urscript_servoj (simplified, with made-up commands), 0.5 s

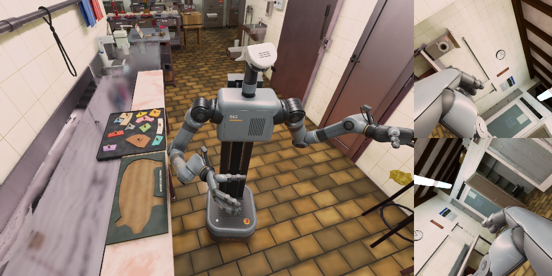R joints 0 31 -3 127 -111 27 -115, 505 -68 318, 26 96 12, 96 -27 2, 96, tips 17 -13 122, 29 106 124, 6 107 125, -18 107 121. L joints -16 24 66 137 -129 43 -93, 398 503 436, 97 -18 17, -16 -98 -12, 96, tips 17 13 122, 29 -106 123, 6 -107 125, -18 -107 121. Torso joints 710. Base. Camera 873 -159 874, -75 -3 -66, -4 100 -1
right: servoj([-0.0003, 0.5429, -0.0529, 2.2135, -1.9404, 0.4672, -2.0099])
right: rq_move(0)
right: set_thumb([0.017, -0.013, 0.122])
right: set_index([0.029, 0.106, 0.124])
right: set_middle([0.006, 0.107, 0.125])
right: set_ring([-0.018, 0.107, 0.121])
left: servoj([-0.2857, 0.4224, 1.1445, 2.3935, -2.2503, 0.7455, -1.6170])
left: rq_move(0)
left: set_thumb([0.017, 0.013, 0.122])
left: set_index([0.029, -0.106, 0.123])
left: set_middle([0.006, -0.107, 0.125])
left: set_ring([-0.018, -0.107, 0.121])
set_torso([0.710])
set_base([0.000, 0.000, 0.0000])

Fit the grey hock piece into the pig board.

right: servoj([-0.0017, 0.5458, -0.0523, 2.2119, -1.9341, 0.4648, -2.0143])
left: servoj([-0.2819, 0.4228, 1.1417, 2.3953, -2.2571, 0.7485, -1.6133])
set_base([0.014, -0.002, -0.2773])
